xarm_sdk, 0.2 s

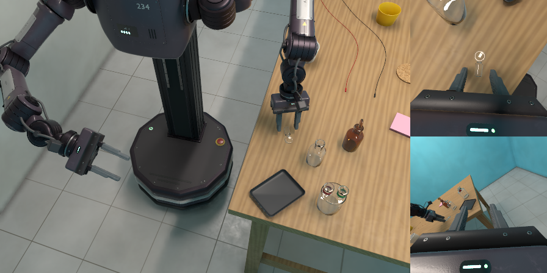R 540 84 226, 11 96 -27, 86 -23 -46, 46. L 176 481 32, 24 9 -97, 35 -94 0, 46. Camera 922 446 1033, -53 -18 -83, -25 97 -5
right.set_servo_cartesian([539.5, 84.4, 226.3, -121.0, -57.9, 20.5])
right.set_gripper_position(352)
left.set_servo_cartesian([175.6, 481.4, 31.9, -179.9, -15.1, 20.2])
left.set_gripper_position(357)

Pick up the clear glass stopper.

right.set_servo_cartesian([539.3, 84.0, 226.4, -120.9, -57.9, 20.5])
left.set_servo_cartesian([177.4, 482.1, 21.6, -179.9, -15.2, 20.2])
